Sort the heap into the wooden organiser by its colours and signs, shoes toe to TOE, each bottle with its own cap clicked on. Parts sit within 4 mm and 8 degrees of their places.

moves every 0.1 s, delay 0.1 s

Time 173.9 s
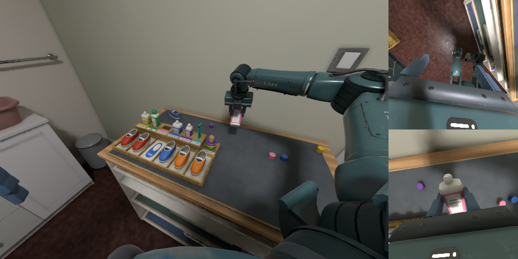C537 R553584393523591535592491463045e592529320 L413558272500600500591500542110e370525216

R447494517517501493500
R447494517517501494500e452492517
R447494516517501494500e448495515
R447495515517501494500e445498512
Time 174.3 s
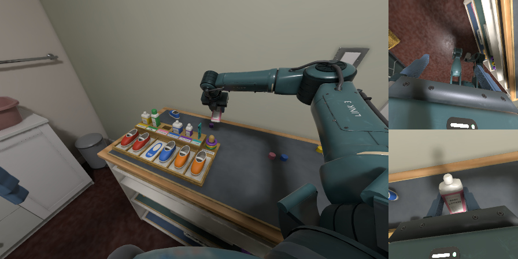C537 R530581401532577555591491459045e573526328 L413558272500600500591500542110e370525216

R447496514517501494500
R447495514517501494500
R446496512517501494500
R445497510517501495500
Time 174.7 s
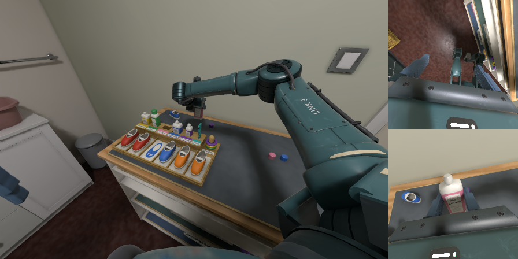C537 R505579409540554573589493456045e542528333 L413559272500600500591500542110e370525216

R446499507517500495500
R447501502516500494500
R449506492514500495500
R453511483511500496500
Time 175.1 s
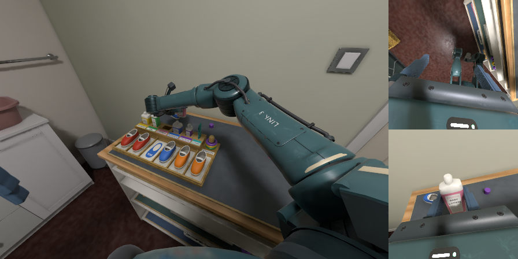C537 R484578411544535583589497454045e521536329 L413559272500600500591500542110e370525216

R465515476507500498500
R477516473503500499500
R488512479
R494507488
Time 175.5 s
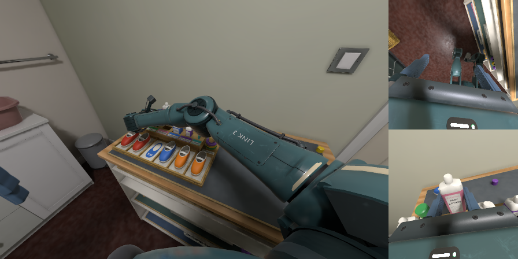C537 R468584402545523586589499454045e506545322 L413559272500600500591500542110e370525216

R498503495
hold
hold
hold
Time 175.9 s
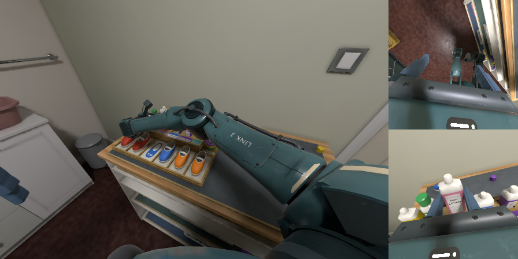C537 R466586399545523586589499454045e505546321 L413559272500600500591500542110e370525216

R500503500
R500506500
R500507500501499500500
R500505500
R501505500
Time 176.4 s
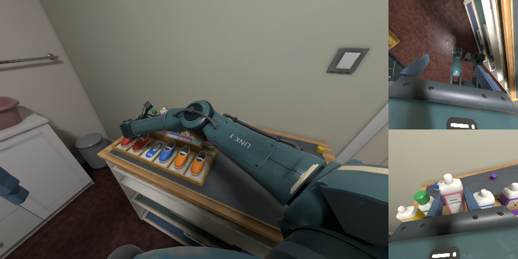C537 R466588399544523587589499455045e505548321 L413559272500600500591500542110e370525216

R500506500
R500508500
R500509500
R500510500
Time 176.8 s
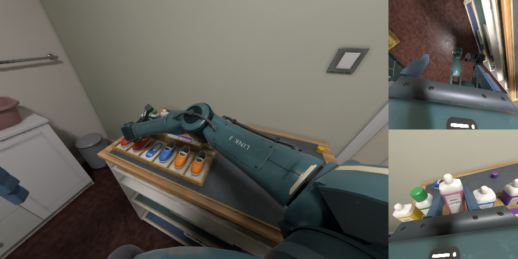C537 R466591399544523587589499455045e504549321 L413559272500600500591500542110e370525216

R500512500
R500511500
R500508500
R500506499
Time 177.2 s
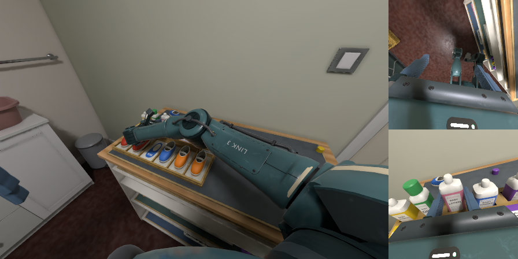C537 R466595399544523587589499455045e503553320 L413559272500600500591500542110e370525216

R500504500
hold
hold
hold
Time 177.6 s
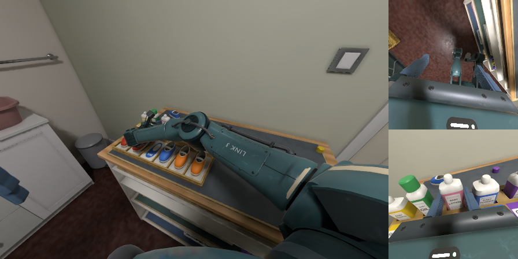C537 R466597399544522587589499455045e503554319 L413559272500600500591500542110e370525216

hold
hold
R500501499
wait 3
R499501500499500500510
R499501500499500500507
hold
hold
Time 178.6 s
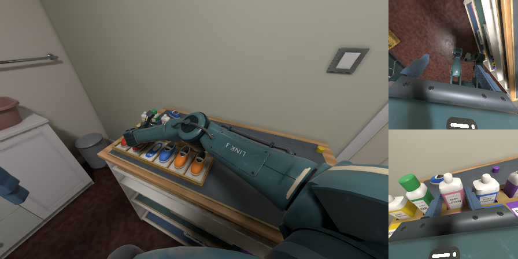C537 R466597399544523587589499455054e503554319 L413559272500600500591500542110e370525216

hold
hold
hold
hold
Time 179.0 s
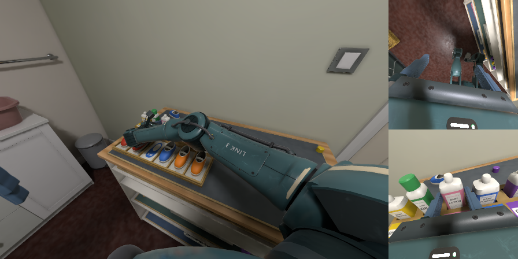C537 R466597399544523587589499455052e503554319 L413559272500600500591500542110e370525216

R501484500
R501467500
R503451500
R508446499498500499491
